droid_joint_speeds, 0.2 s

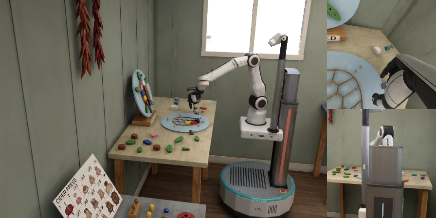R joints -26 9 107 -63 80 81, 572 105 82, -1 1 -100, 47 -88 -1, 37, tips 21 26 176, 22 106 178, 9 62 105, -14 58 93, -30 55 85. Torso joints 377. Base. Camera 314 2677 1032, 18 -92 -35, -98 -19 1

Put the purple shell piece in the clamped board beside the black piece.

[0.55, -0.14, 0.17, 0.06, -0.39, -0.15, 0.73, 0.000, 0.000, 0.000, 0.000, 0.000, 0.000, 0.000, 0.000, 0.000, 0.000, -0.006, 0.007, 0.000, 0.000, 0.000, 0.000, 0.000, 0.000, 0.00]
